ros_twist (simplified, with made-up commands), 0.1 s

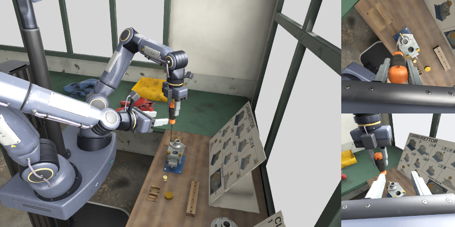R 401 22 313, 55 78 -30, 82 -57 0, 54. L 426 181 260, 0 0 -100, 76 -65 0, 33. Base. Camera 564 -691 757, -14 85 -50, 98 20 5

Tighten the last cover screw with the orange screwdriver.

right_twist: {linear: {x: 0.000, y: 0.000, z: 0.000}, angular: {x: 0.00, y: 0.00, z: 0.00}}
right_gripper: {position: 0.054}
left_twist: {linear: {x: -0.007, y: -0.001, z: 0.000}, angular: {x: 0.01, y: 0.02, z: 2.26}}
left_gripper: {position: 0.000}
cmd_vel: {linear: {x: 0.000, y: 0.000}, angular: {z: 0.00}}
